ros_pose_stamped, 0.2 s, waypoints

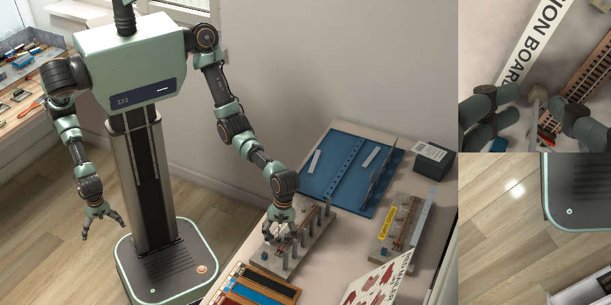R 98 -241 670, 0 0 -100, -1 100 0, 126, tips 0 -75 146, 12 74 147, -12 74 147. L 576 242 828, 5 -11 -99, 58 81 -7, 23, tips 0 20 145, 12 -19 146, -12 -20 147. Base. Camera 1527 -369 2139, -70 33 -64, 46 89 -4
right_pose: {position: {x: 0.0982, y: -0.2413, z: 0.6696}, orientation: {x: 0.004, y: -1.000, z: 0.001, w: 0.002}}
right_gripper: {position: 0.1261}
right_thumb: {thumb_x: 0.0000, thumb_y: -0.0749, thumb_z: 0.1456}
right_index: {index_x: 0.0115, index_y: 0.0737, index_z: 0.1467}
right_middle: {middle_x: -0.0115, middle_y: 0.0737, middle_z: 0.1467}
left_pose: {position: {x: 0.5758, y: 0.2424, z: 0.8278}, orientation: {x: 0.301, y: 0.952, z: -0.048, w: 0.039}}
left_gripper: {position: 0.0226}
left_thumb: {thumb_x: 0.0000, thumb_y: 0.0199, thumb_z: 0.1454}
left_index: {index_x: 0.0115, index_y: -0.0195, index_z: 0.1460}
left_middle: {middle_x: -0.0115, middle_y: -0.0201, middle_z: 0.1467}
base: {forward: 0.0000, left: 0.0000, turn_left: 0.000}

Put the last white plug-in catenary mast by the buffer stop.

right_pose: {position: {x: 0.0990, y: -0.2410, z: 0.6697}, orientation: {x: 0.004, y: -1.000, z: 0.001, w: 0.002}}
left_pose: {position: {x: 0.5753, y: 0.2475, z: 0.8353}, orientation: {x: 0.301, y: 0.952, z: -0.048, w: 0.039}}
left_gripper: {position: 0.0252}
left_thumb: {thumb_x: 0.0000, thumb_y: 0.0216, thumb_z: 0.1454}
left_index: {index_x: 0.0115, index_y: -0.0204, index_z: 0.1470}
left_middle: {middle_x: -0.0115, middle_y: -0.0202, middle_z: 0.1467}
base: {forward: -0.0001, left: 0.0002, turn_left: 0.000}
